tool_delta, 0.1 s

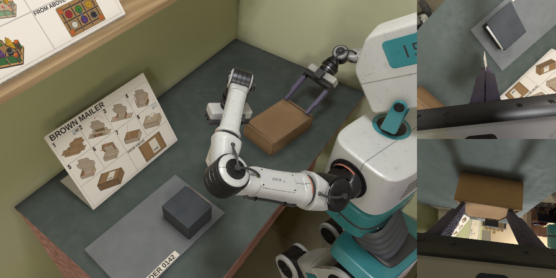R 355 1045 1149, -65 56 -52, 63 2 -77, 98. L 21 912 803, -24 97 -8, -92 -25 -29, 0. Base. Camera 1130, 0 74 68, 100 0 0

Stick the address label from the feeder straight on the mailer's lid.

R503501503499501500501 L464450490501494520499 B500500500
